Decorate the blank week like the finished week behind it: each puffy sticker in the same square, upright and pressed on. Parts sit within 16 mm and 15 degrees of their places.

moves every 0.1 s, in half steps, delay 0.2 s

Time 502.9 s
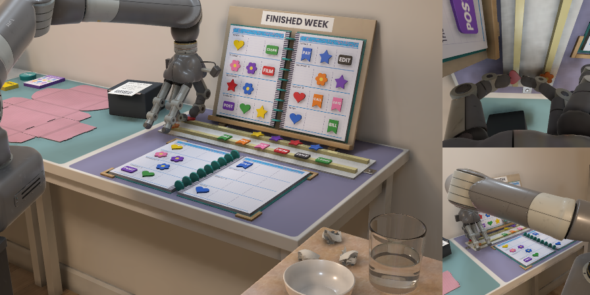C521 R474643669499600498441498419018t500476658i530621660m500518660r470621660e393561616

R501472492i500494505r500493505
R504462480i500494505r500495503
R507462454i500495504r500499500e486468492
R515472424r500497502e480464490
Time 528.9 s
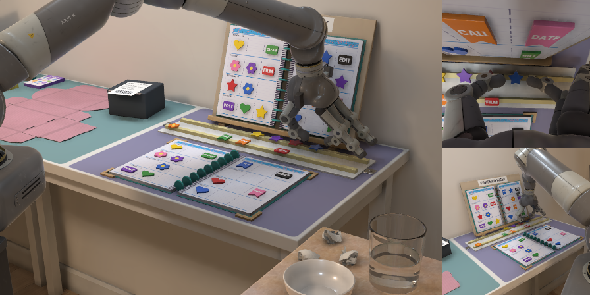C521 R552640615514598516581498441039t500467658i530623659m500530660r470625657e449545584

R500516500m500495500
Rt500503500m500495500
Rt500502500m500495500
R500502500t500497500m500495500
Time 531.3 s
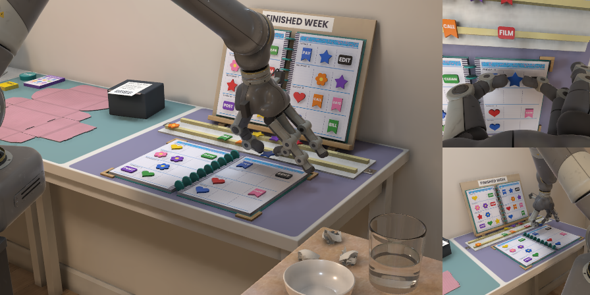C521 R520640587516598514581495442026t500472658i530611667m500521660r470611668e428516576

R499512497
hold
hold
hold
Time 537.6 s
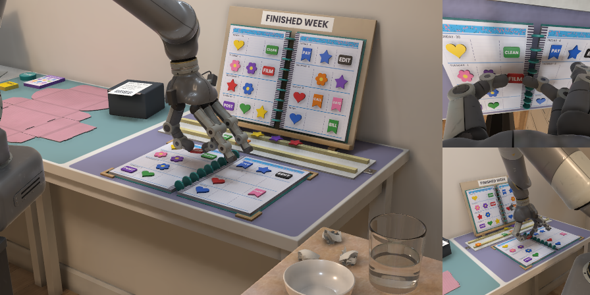C521 R482640597513599492580485442026t500473658i530611667m500522660r470611668e395513587

R500504500500500500500
hold
hold
R500502500m500498499
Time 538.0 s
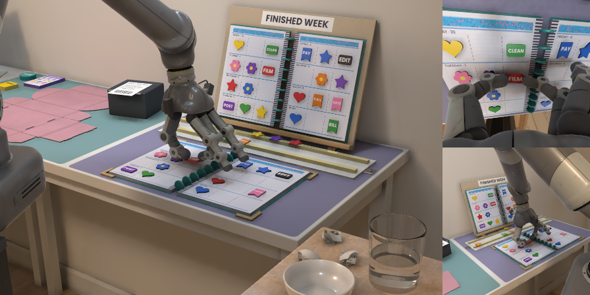C521 R481642596513599491580485442026t500473658i530611667m500522660r470611668e395514588

R500506500t500501500m500499500
Rt500499500m500501500
Rt500497500m500502500
Rt500496500m500504500
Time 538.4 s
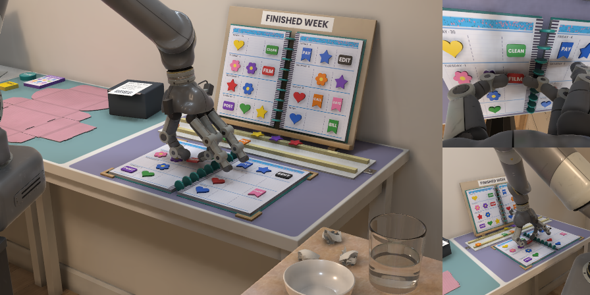C521 R481643596513599491580485442026t500473658i530611667m500522660r470611668e395515588

Rt500495500i500506496m500507500r500506496
R499494502504500506500t500497500i500510493r500510493
R494488504508500512500i500511492r500511492
R482494514511500515500i500508493r500508493
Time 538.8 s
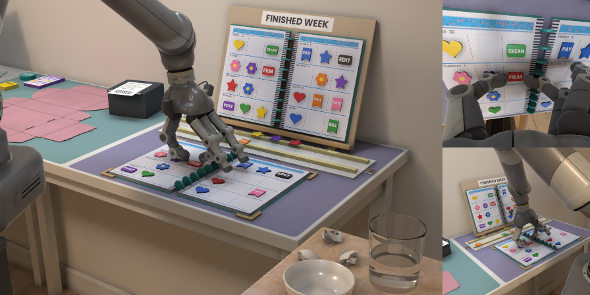C521 R481643596512599491580485442034t500469658i530613666m500527660r470613666e396514587

R469508524511500515500i500505496r500505496
R475520520i500503497r500503497
R491526507
R500518500r500501499
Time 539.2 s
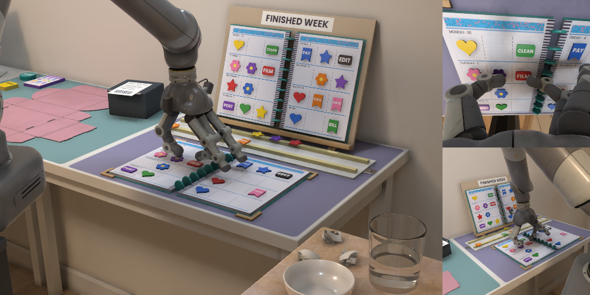C521 R476643600502600499581498441038t500468658i530624658m500530660r470623658e400512585

Ri500504496
R501514498500500500500i500505496
Rt500500502
Ri500504496m500501502
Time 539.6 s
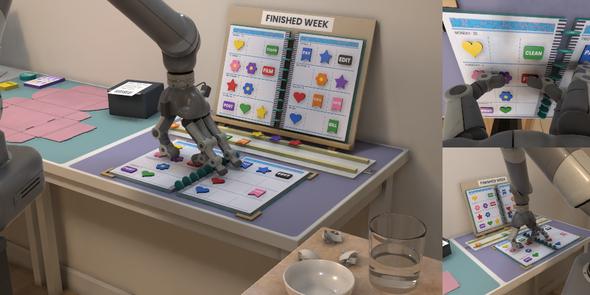C521 R476644601501600500581499441038t500468656i530621661m500530659r470625657e401512585

R500510500t500503502i500501499m500497502
R504492501t500504502
R509472506m500496501
R527454519t500502500i500499501m500497499r500499501
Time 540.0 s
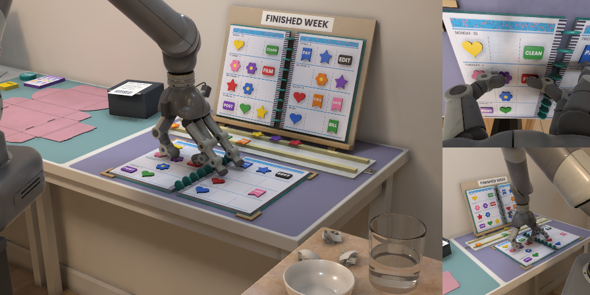C521 R476644601501600500581499441035t500470658i530625657m500528660r470625657e400512584

R548450532t500506497i500495504m500490495r500494505
R566470545t500500499i500499500m500497499r500499500
R574492553t500504498i500496503m500492497r500496503
R575500555t500499501i500503497m500504503r500504497
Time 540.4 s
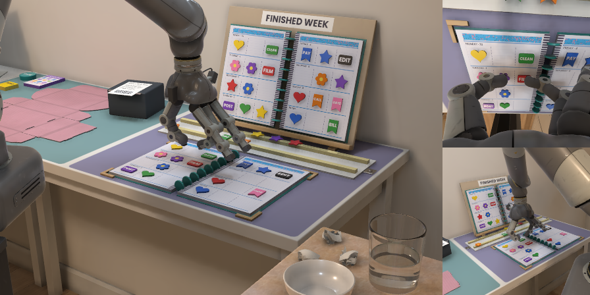C521 R483635606502600499581498441025t500473657i530622659m500522658r470622659e403514586

R576500553
R572504552
R565512547m500503501
R548522536
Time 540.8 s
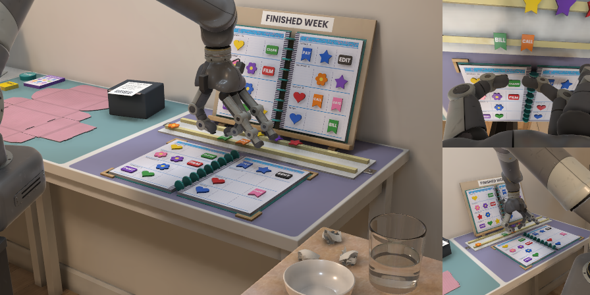C521 R500635618501600499581498441026t500473657i530623658m500523660r470625657e415526593

R530528522
R513522510
R504510501
R500502500
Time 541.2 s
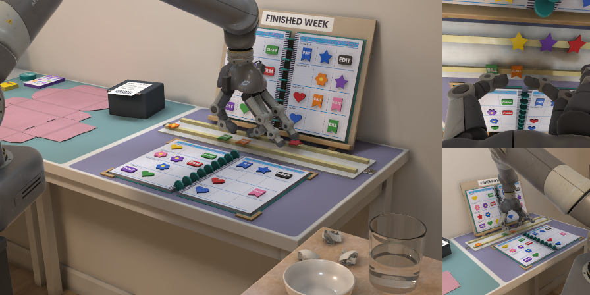C521 R509640625501600499581499441028t500473658i530624657m500525660r470625657e422534596

hold
hold
R500512500t500506500m500495500e497510507
R500520500
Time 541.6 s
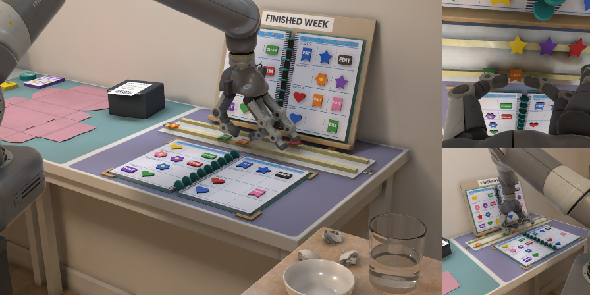C521 R509641625501600499581499441028t500473658i530624657m500525660r470625657e422533596

R500516500m500495500
Rt500503500m500495500
Rt500502500m500495500
Rt500497500m500495500
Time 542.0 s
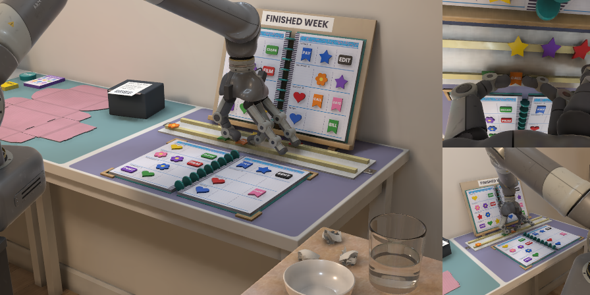C521 R509643626501600499581499441018t500478658i530624657m500520660r470625657e422535597

Rt500499500m500499500
Rt500501499i500498502m500497498r500497502
Ri500496503r500495504
R497500501t500503499i500495504m500497498r500494505
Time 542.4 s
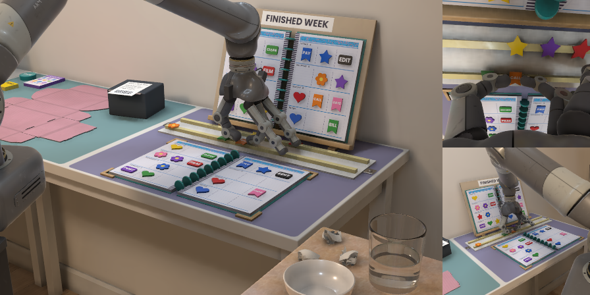C521 R510643625501600499581498441017t500477658i530624657m500517661r470625657e422535597

R497494501i500495505r500492506
R498484499i500496503r500492506
R500470494i500494504r500493505
R498460482i500494505r500495503
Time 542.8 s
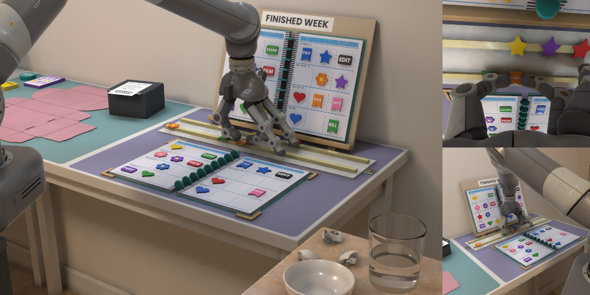C521 R509642625501600499581499441016t500478658i530620661m500518660r470617663e422534597

R497462454t500502499i500495504r500497502
R494472427i500495503
R492486406i500498501
R490496399i500499501
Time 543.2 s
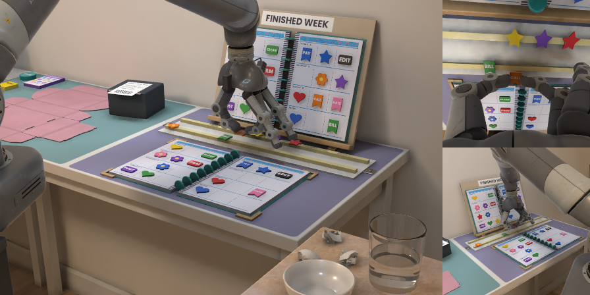C521 R509635618502600499581498441016t500478658i530613666m500518660r470611667e420527592

R491500398498500499500
R491500398
R489500397
R489500397i500501499
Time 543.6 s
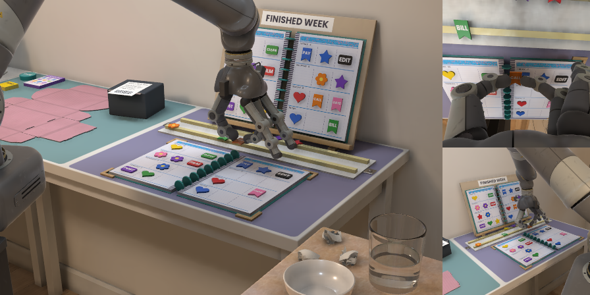C521 R507634596502600500581498441016t500478658i530611668m500518660r470611667e419517583

R491504398e505478470
R490512404
R492530428i500499500
R496544455
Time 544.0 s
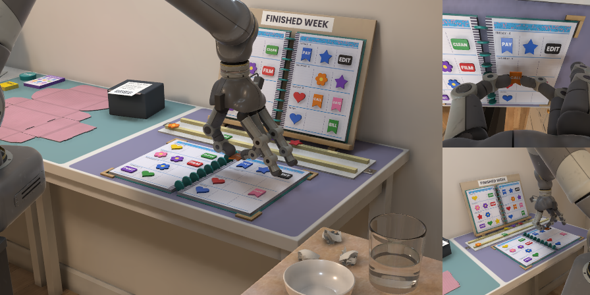C521 R505635573502600499581498441016t500478658i530612667m500518660r470611667e420512576

R498540478
R499526491498500499500
R499512497
R500504500
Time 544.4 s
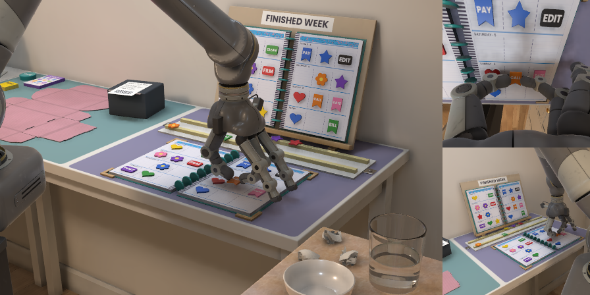C521 R504643564502600499581498441016t500478658i530610668m500518660r470611667e425514575

hold
hold
R500502500t500501499m500497499
R502506501t500501500m500499500
Rt500499500m500501500
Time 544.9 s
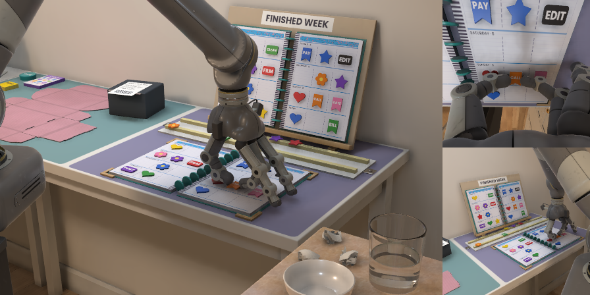C521 R504644564502600499581497441016t500478658i530610668m500518660r470611667e425514576

Rt500498500m500503500
Rt500496500m500504500
R498498499t500495500i500506496m500507500r500506496
R500490500497500497500i500510493r500510493
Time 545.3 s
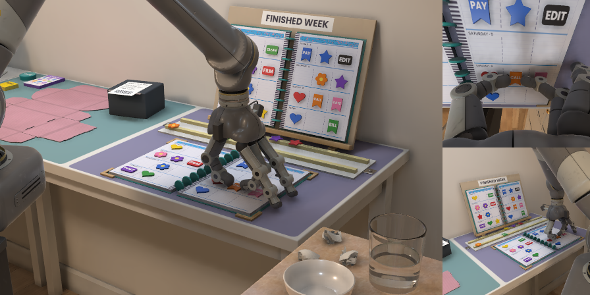C521 R504645564502600499581497441020t500476658i530610668m500520660r470611667e425515576

R503482497496500494500i500510492r500511492
R516486487495500491500i500509493r500508494
R527500476495500491500r500505496
R520516482495500496500i500504497
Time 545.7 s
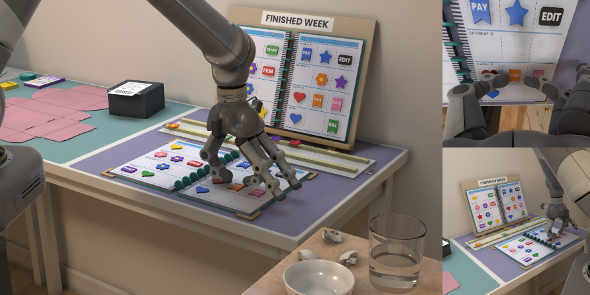C521 R506642563507600496581492442029t500473658i530620660m500525660r470622660e423514576

R507522494
R499516502r500501499
hold
Rt500498503
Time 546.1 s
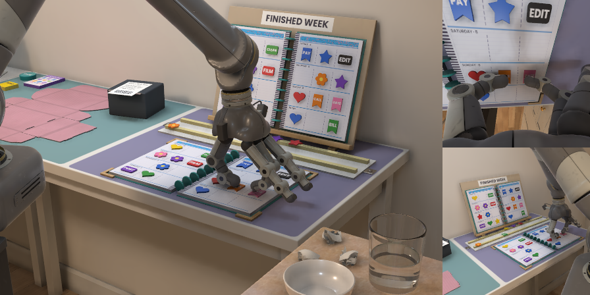C521 R508644561508600494581490442028t500474655i530624657m500525660r470624658e425515577

Rt500498504
R502506501t500493504m500505500
R503486503t500491505
R505466515501500498500t500490505m500504500
R513454544503500497500t500495501
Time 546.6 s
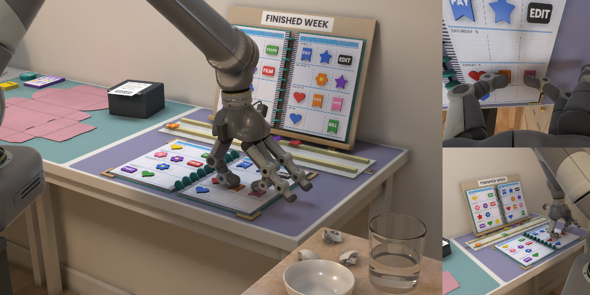C521 R509642561508600495581490442037t500469659i530624657m500529660r470625657e425515577

R521458573506500496500t500500499
R529478591508500497500t500502498
R532494599512502496500
R532500599512502496500
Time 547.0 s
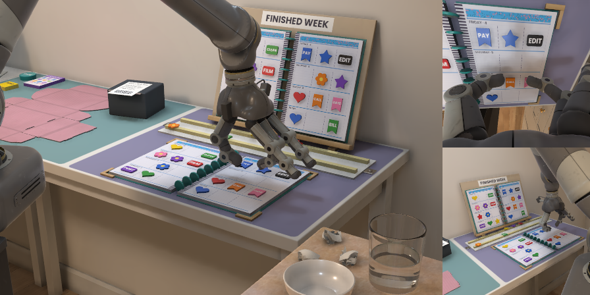C521 R514635578510599500580491441039t500467658i530624657m500530660r470625657e421515579

R532500599513500494500
R532500600515500495500t500501500
R532500599515500495500
R532500599515500495500e512530524
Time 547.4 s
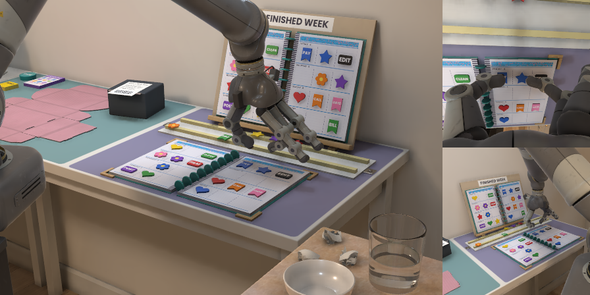C521 R521635601513599509580495440039t500467658i530624657m500530660r470625657e424520583

R530500600513500494500
R529502595510500495500
R530508587510500495500
R523520567
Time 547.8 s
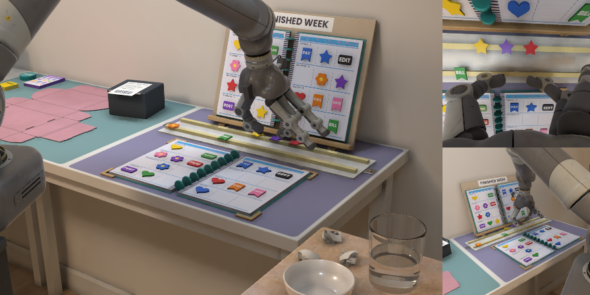C521 R526635620516597516580497440038t500468658i530624657m500530660r470625657e427528589

R513528544505500498500
R507520520
R503510503
R501504498
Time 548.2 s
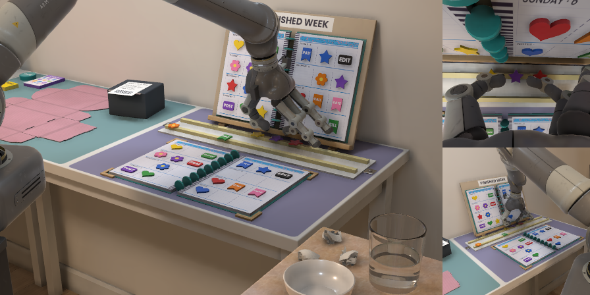C521 R530640631517597519580498439038t500468658i530624657m500530660r470625657e430535592

hold
hold
hold
R500510500t500505500m500495500
R500520500
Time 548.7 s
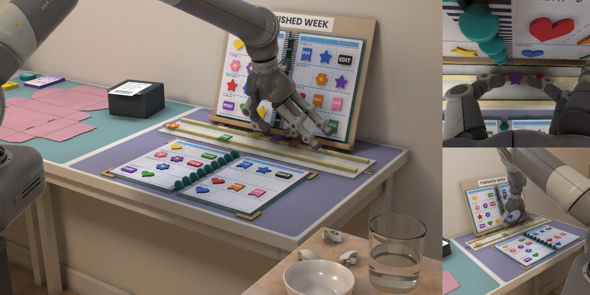C521 R530640631517596520580498439038t500468658i530624657m500530660r470625657e430535592

R500516500m500495500
Rt500504500m500495500
Rm500495500
Rt500503500m500495500
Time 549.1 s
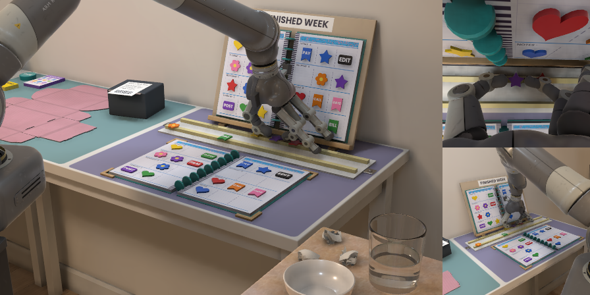C521 R530643631517596520580499439029t500472658i530624657m500525660r470625657e431536593

Rt500498500m500499500
Rt500500499i500497502m500497498r500498502
Ri500493506r500495504
R500500500t500502499i500493506m500496498r500494505
R500494500i500494505r500495504
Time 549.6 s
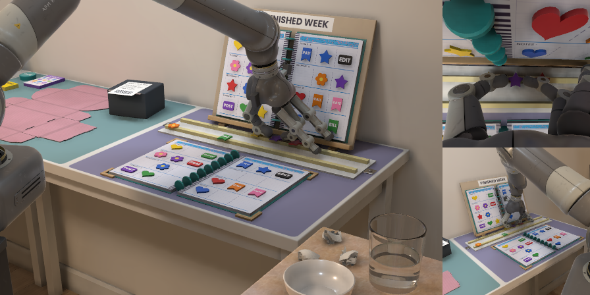C521 R530643631517596520580499439026t500473658i530622659m500523660r470623658e431536593

R501484498i500493505r500493505
R498470493
R497460481i500495503r500494505
R492464454497500501500
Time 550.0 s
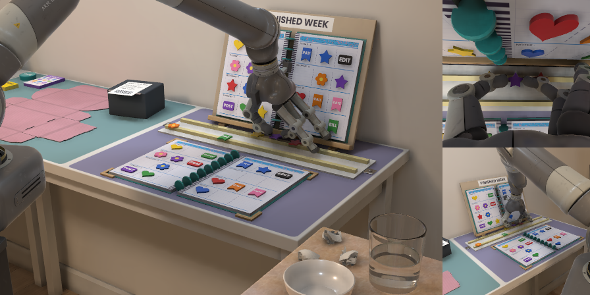C521 R530638629517596520580498439026t500473658i530613666m500522660r470614665e430534592

R491474424r500496502
R490486406i500499501r500501499
R488494399497500501500
R486500398496500500500r500499500
